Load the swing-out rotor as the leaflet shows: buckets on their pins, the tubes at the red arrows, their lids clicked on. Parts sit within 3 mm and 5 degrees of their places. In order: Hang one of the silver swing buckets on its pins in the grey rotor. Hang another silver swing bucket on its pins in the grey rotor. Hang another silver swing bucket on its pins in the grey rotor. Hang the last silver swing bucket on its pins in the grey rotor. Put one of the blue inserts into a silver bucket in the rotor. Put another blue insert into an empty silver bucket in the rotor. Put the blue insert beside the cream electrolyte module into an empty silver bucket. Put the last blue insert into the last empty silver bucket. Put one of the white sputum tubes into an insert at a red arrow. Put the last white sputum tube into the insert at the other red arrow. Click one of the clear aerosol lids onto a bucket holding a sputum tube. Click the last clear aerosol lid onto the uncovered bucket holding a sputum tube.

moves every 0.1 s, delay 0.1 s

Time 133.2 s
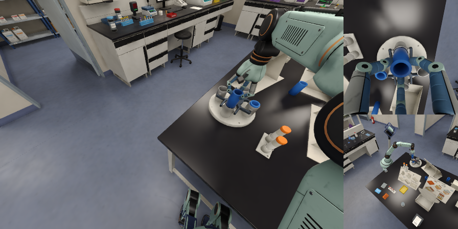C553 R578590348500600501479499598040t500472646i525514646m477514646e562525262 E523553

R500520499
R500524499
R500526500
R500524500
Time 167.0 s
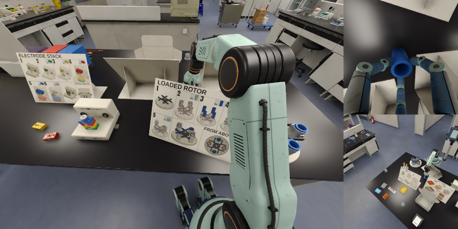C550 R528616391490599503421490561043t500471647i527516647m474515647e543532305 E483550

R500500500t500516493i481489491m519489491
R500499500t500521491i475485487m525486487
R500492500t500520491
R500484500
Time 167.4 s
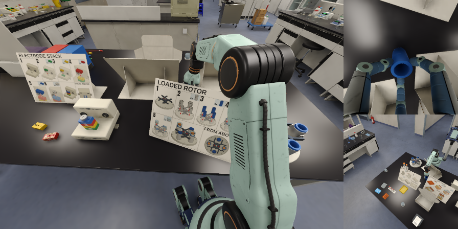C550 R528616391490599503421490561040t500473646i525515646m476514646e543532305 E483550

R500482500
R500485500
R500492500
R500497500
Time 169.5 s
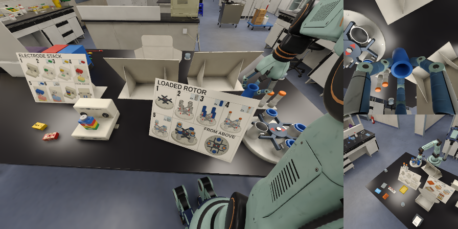C550 R595579350499599517477484596040t500473646i525515646m476514646e551509265 E483550

R526515445494512502500
R519511456496508501500i477484488
R512507470498504500500
R506504486
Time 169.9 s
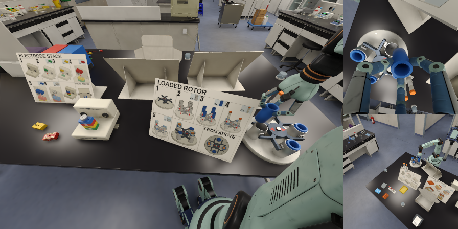C550 R605585327498599510495490599040t500473646i525515646m476514646e548508259 E483550

R502501496
hold
R500500500499501500500
hold
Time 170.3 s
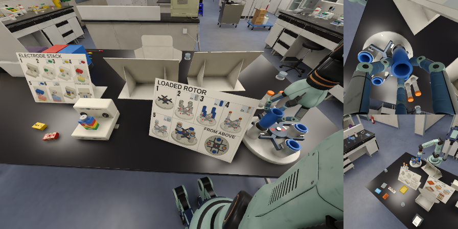C550 R607586323498600509496491599040t500473646i526515646m476514646e547508258 E483550

hold
R500504501
R500509501499499501500
R499511501
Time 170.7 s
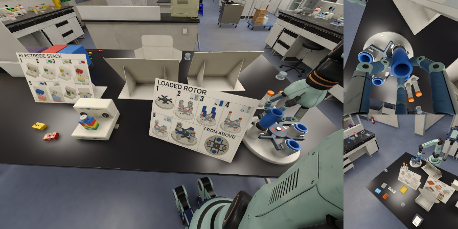C550 R607587323498600509497491600040t500473646i526515646m476514646e547508259 E483550

R500511500
R500511500
R500513500
R500519500
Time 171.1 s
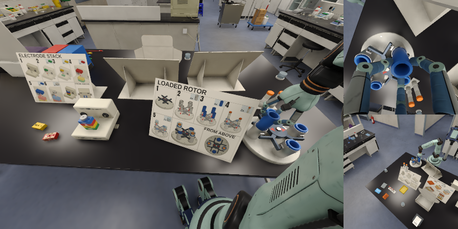C550 R607592324497600508496492600040t500473646i526515646m476514646e549508260 E483550

R500523500
R499525499
R499524499
R500518500
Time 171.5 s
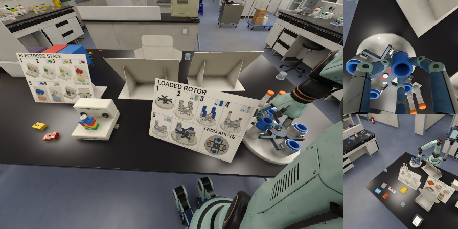C550 R607602323497600508496492600040t500473646i526515646m476514646e551508262 E483550

R500511500
R500505500
hold
hold
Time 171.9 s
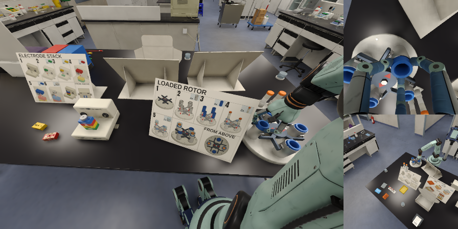C550 R607607324497600508496492600040t500474646i526515646m476515646e552509264 E483550

Rt500510496i487492495m512493495
Rt500499500i499500500m501500500
Rt500498500i502501500m498501500
Rt500496500i503502500m497502500
Rt500489500i509505500m491505500
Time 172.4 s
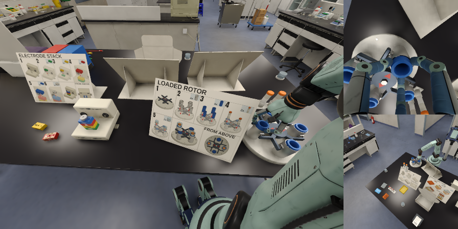C550 R607608324497600508496492600043t500472646i527516647m475515646e552509264 E483550

Rt500484500i511506500m489506500
Rt500488500i507504500m491504500
Rt500495500
Rt500501500
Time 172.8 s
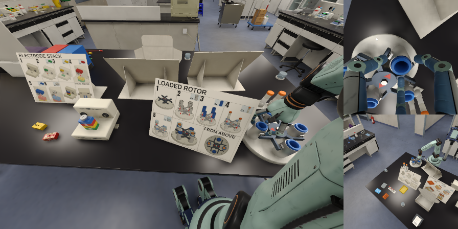C550 R607608324497600508496492600067t500457646i536521647m465521647e552509264 E483550

hold
Rt500501500
hold
R501493501501499499500
R503481503501497499500
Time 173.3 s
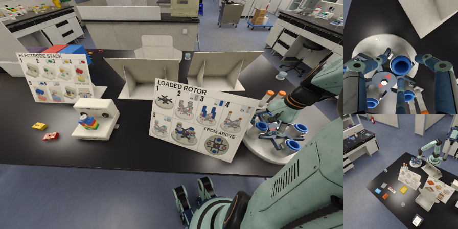C550 R607607324497600508496492600068t500458646i537521646m463521646e552509264 E483550

R514475513504491495500
R530477529510482488500
R540484539513475482500
R544490542514470478500
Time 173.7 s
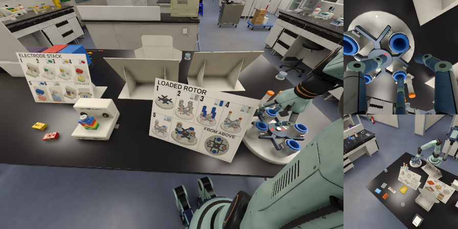C550 R616597333507598518475484595068t500458646i537521646m463521646e552508263 E483550

R546494545510466476500
R547496545504465477500
R549497548498464479500
R550497548494465481500
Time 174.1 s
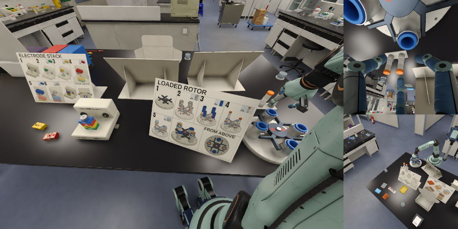C550 R637594352523590536427492568068t500458646i537521646m463521646e560511271 E483550

R550497549493466482500
R547497546495472484500
R541498540498479486500
R530499529500487490500
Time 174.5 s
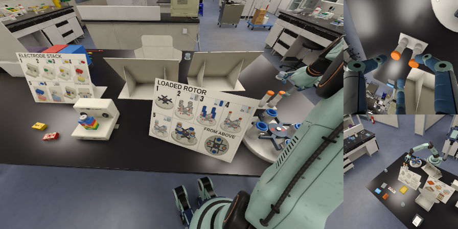C550 R658593373528588539406518527068t500458646i537521646m463521646e578522287 E483550

R518499518500493494500
R507499508501497497500
hold
hold
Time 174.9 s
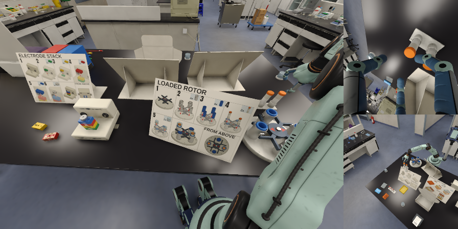C550 R665592379531586542405525518068t500458646i537521646m463521646e585528292 E483550

R499513501500500499500t500505500i496497500m504498500
R499527503
R499533502t500505500i496497500m504498500
R500535500t500505500i496498500m504498500
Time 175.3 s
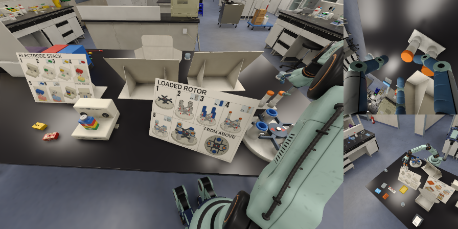C550 R665600380531585542405526518061t500462646i534519647m466520647e585528293 E483550

R500528500t500504500i496498500m504498500
R499519500t500501500i499500500m501499500
R499510500t500505499i492496498m507496498
Rt500501500i498499500m502499500
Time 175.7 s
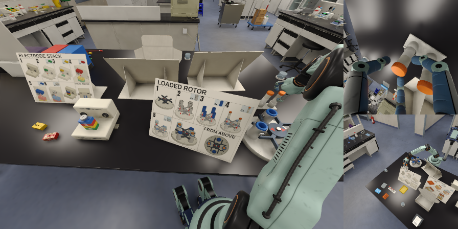C550 R664610380531585542405526518054t500466646i530518647m469518646e586531295 E483550

Rt500506499i492495498m508496498
Rt500499501i502501501m499501501
Rt500504501i497498501m503498501
Ri498499501m502499501
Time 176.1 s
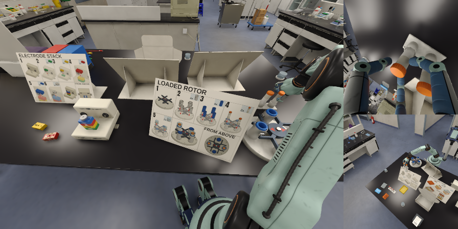C550 R664611380531585542405526518044t500469646i526515646m474515646e586531296 E483550

Rt500505500m503498500
Rt500506500i496497500m504497500
Rt500506500i496498500m504498500
Rt500506500i496498500m504498500
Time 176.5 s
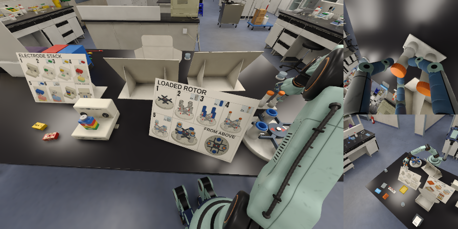C550 R665611380532585542405526518035t500475647i522513647m477513646e586531296 E483550

Rt500501500i496498500m500499500
Rt500504499i497498499m503497499
Rt500510496i489494495m512493495
Rt500516493i483490491m519489491
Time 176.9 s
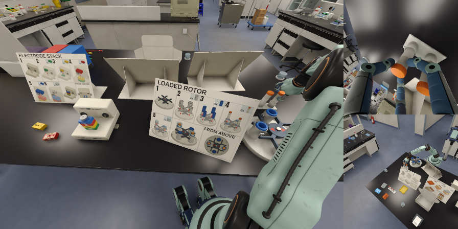C550 R665611380532585542405526518032t500477647i520512647m478513647e586531296 E483550

R500498500t500513494i486492493m515491493
R500487500
R500475500t500511495
R500471500
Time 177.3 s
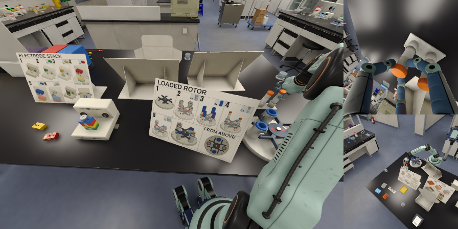C550 R664607380531585542405526518029t500479647i519512646m479513646e586530295 E483550

R501475500t500513494i485491492m516489492
R501486500t500514493i484490491m518488490
R500495500t500516493i483490491m520486489
hold
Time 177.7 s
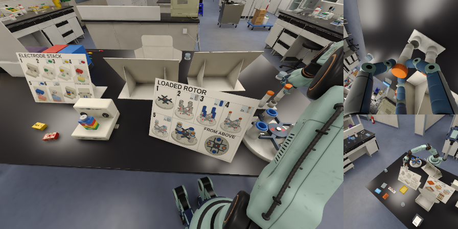C550 R665598380531585542405526518027t500479646i518510645m480513646e585529293 E483550

hold
R498495488501501500500
R494489474501502501500
R490482459502505502500
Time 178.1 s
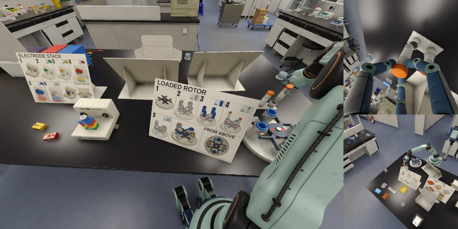C550 R664597376532585542405526519027t500479646i518510645m480513646e584527292 E483550

R488479448502508503500i483491491m519485489
R488476443501510504500
R487475440501511505500
R486476440502511506500
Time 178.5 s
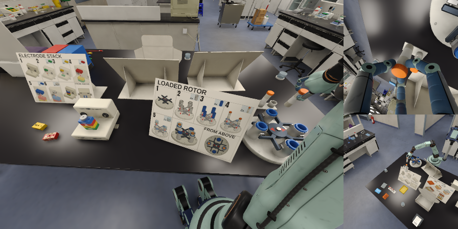C550 R659587354533585541407521532027t500479646i517510645m480513646e572516278 E483550

R486477438502511506500
R487481441502510506500
R488487445502508506500
R491499459502505504500
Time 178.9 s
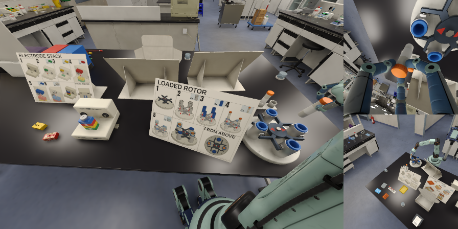C550 R653578327532586540412511546027t500479646i517510645m480513646e558509265 E483550

R495508476501503502500
R499508490499502501500
Ri484491492m519484489
hold
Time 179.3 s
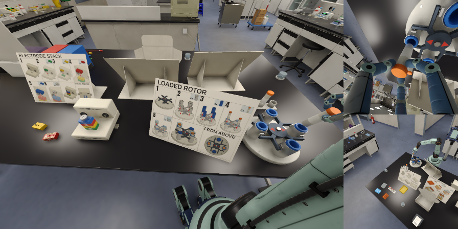C550 R651580318532586540414508550027t500479646i517510645m480513646e552508261 E483550

hold
R499504499500500501500
R498508497501500501500
R499509498
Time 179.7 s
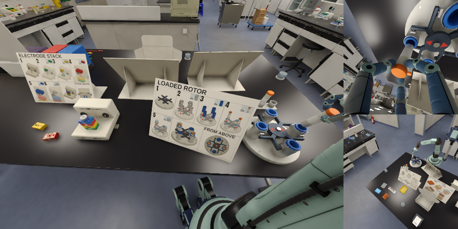C550 R650581317531586540414507550027t500479646i517510645m479512646e552508261 E483550

R500508499
R500505498
R500502497
R500501497
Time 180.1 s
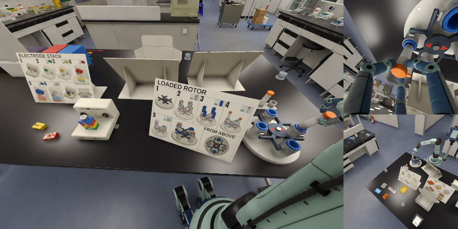C550 R650584316531586541414507550027t500479646i517510645m479512646e553508261 E483550

R500502498
R500505501497500500500
R500509505494500500500
R500513510491500500500
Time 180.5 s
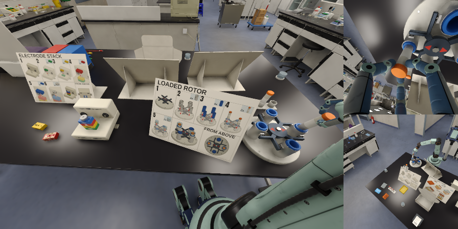C550 R650586316531587538414509550027t500479646i517510645m479512646e553508261 E483550

R500516511490500500500
R500521509491500501500
R500523506494500501500
R500523503
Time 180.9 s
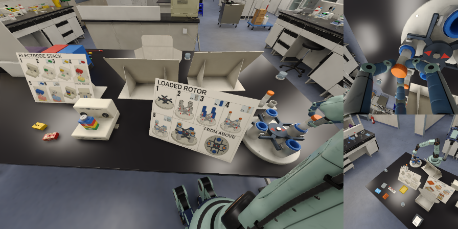C550 R650594320530592526414514549027t500479646i517510645m479512646e558509265 E483550

R500521500
R500516499t499516492i486492492m519485488
R499511500
R499505500
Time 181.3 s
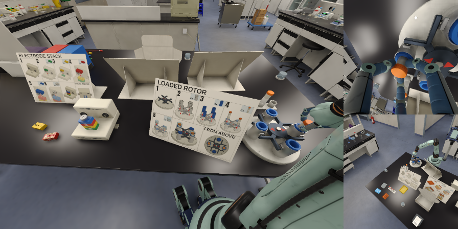C550 R650603320530592525414515548027t500479646i517510645m479512646e561510267 E483550

R500502500
hold
hold
Rt499512495i489494495m515488492
Rt500504499i496498499m505496498
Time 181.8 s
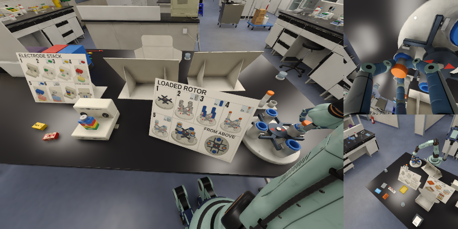C550 R650604321530592525414515548027t500479646i517510645m479512646e562510268 E483550

Rt500499500i501501500m499500500
Rt500497500i503502500m497501500
Rt500495500i504502500m496502500
Rt500482499i516509500m486508499
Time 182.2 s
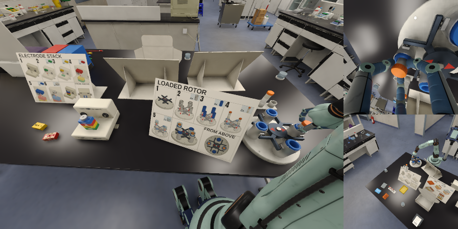C550 R650604321530592525414515548032t500476647i519512646m477513647e562510268 E483550

Rt500482500i516509501m486509500
Rt500487500i517509501m490506500
Ri515507501
Ri506503500
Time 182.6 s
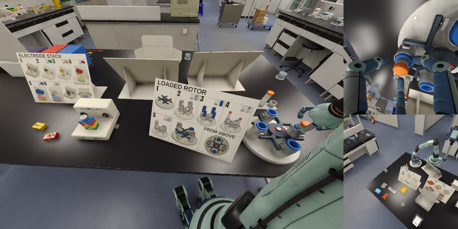C550 R650603321530592525414515548066t500458647i535520647m464521646e562510268 E483550

Ri501500500
Ri497499500
R500498500
R500486500
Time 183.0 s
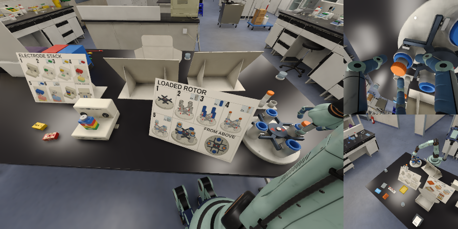C550 R650604321530592525414515548068t500458647i537522646m464521646e562510268 E483550

R500475504501501500500
R499476523505508504500
R499483544511517509500
R500492557515525513500
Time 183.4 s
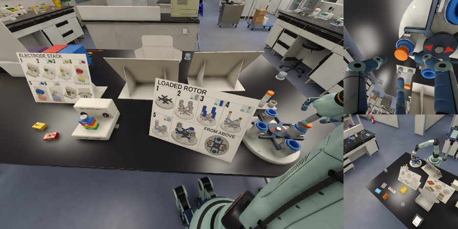C550 R650594328528592528418508557068t500458647i536521646m464521646e561510267 E483550

R499497561518531517500
R498498563519534522500
R499498560517533524500
R500499560515530526500
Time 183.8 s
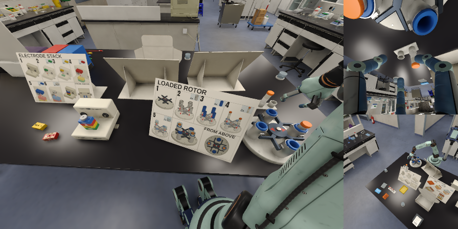C550 R649592355518590540456471585068t500458647i536521646m464521646e570514276 E483550

R499499559513526527500
R500500547509518521500
R500500533506511513500
R500499517504505506500
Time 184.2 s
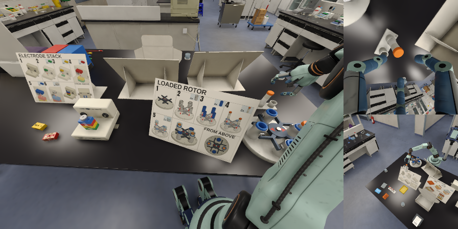C550 R648592377503587549499451587068t500458647i536521646m464521646e582523287 E483550

hold
R500500500
hold
hold
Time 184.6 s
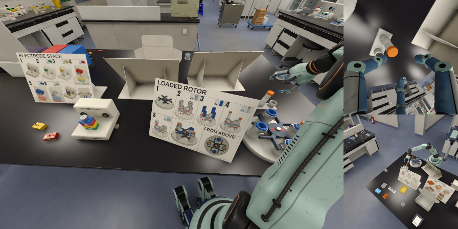C550 R648592380502586551503449586068t500458647i536521646m464521646e584526290 E483550

hold
hold
hold
R500502500t500501500i499499500m501500500
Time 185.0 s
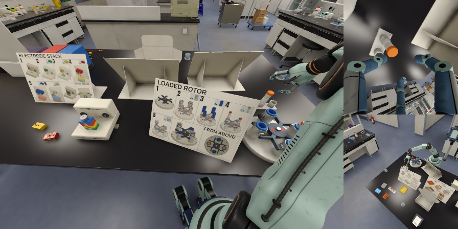C550 R648592380502586551503449586068t500458647i536521646m464521646e584525290 E483550

R500513502t500505500i496497500m504498500
R500525503
R500533502501500500500t500505500i496497500m504497500
R500535500t500505500i496498500m504497500
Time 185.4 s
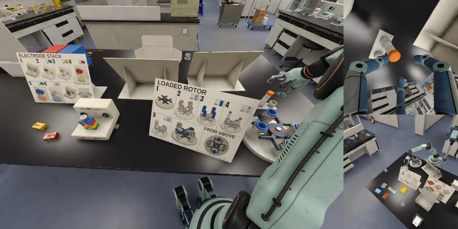C550 R648599381502586552503448586060t500462647i533519647m467519647e585527291 E483550

R500528499i496498500m504498500
R500520500t500504499i495497499m505497499
R500510500t500501500i498499500m502499500
hold
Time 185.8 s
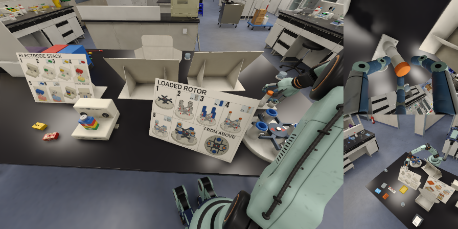C550 R648611381502585552503448585050t500467646i529516646m471516646e586529293 E483550

hold
hold
Rt500505500i496498500m504498500
hold
Rt500505500i496498500m504498500
